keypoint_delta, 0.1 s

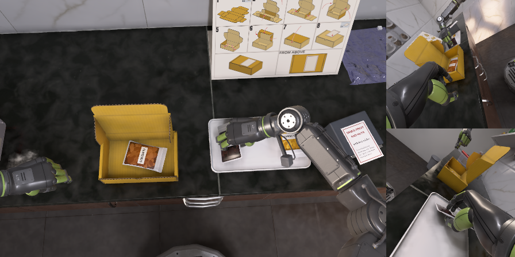R 123 958 281, -17 98 0, -98 -17 -3, 17, tips 15 35 122, 23 66 124, 6 68 123, -10 43 56, -22 42 51. L -340 875 151, 20 98 9, -91 21 -36, 18, tips 15 -24 124, 15 -69 125, 7 -44 74, -10 -40 67, -22 -39 59. Base. Camera 1842, 1 94 33, 100 -1 0

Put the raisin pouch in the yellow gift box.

R500497501484498499517504500t500504499i500496499m500498500r500499501l500500501 L500500500496501498504499501t500500500i500500500m500500500r500500500l500500500 B500500500
